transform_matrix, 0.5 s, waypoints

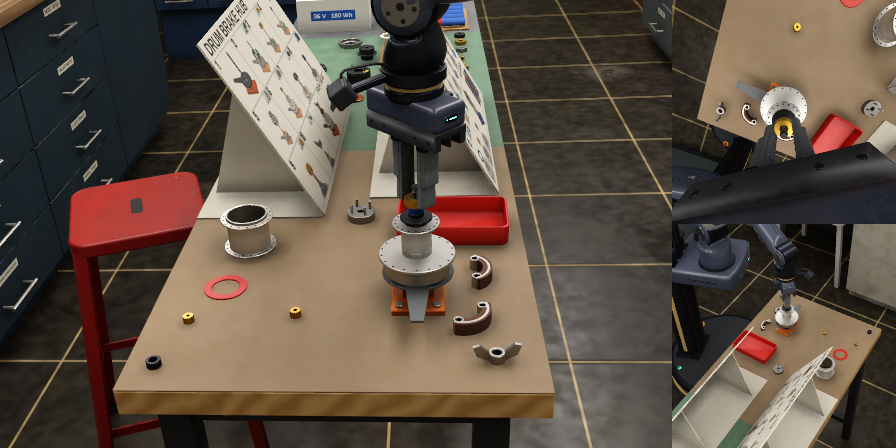R 436 -268 141, 0 -1 -100, 43 -90 1, 24. Camera 682 545 573, -16 -86 -48, -97 22 -7
matrix: 0.903 0.430 0.004 0.436 0.430 -0.903 -0.009 -0.268 -0.001 0.010 -1.000 0.141; gripper: 0.024

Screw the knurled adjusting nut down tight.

matrix: 0.739 -0.673 0.007 0.436 -0.673 -0.739 -0.010 -0.269 0.013 0.003 -1.000 0.141; gripper: 0.000
